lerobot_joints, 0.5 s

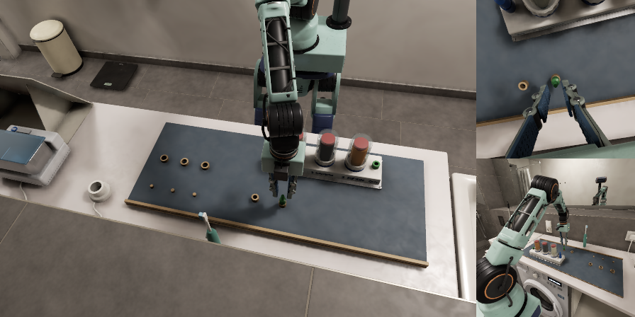R joints 12 44 23 79 -18 60 14, 614 26 96, 0 0 -100, 0 100 0, 25. Torso joints 419. Base. Camera 1085 81 914, -55 -19 -81, -20 97 -9
{"j1.pos": 11.7, "j2.pos": 44.1, "j3.pos": 22.8, "j4.pos": 79.4, "j5.pos": -18.3, "j6.pos": 59.9, "j7.pos": 14.3, "grip.pos": 18, "t1.pos": 419.3, "forward.pos": 0.0, "left.pos": 0.0, "turn_left.pos": 0.0}

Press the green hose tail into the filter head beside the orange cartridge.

{"j1.pos": 11.2, "j2.pos": 46.3, "j3.pos": 21.9, "j4.pos": 80.3, "j5.pos": -18.9, "j6.pos": 56.9, "j7.pos": 14.7, "grip.pos": 0, "t1.pos": 419.3, "forward.pos": 0.0, "left.pos": -0.1, "turn_left.pos": 0.0}
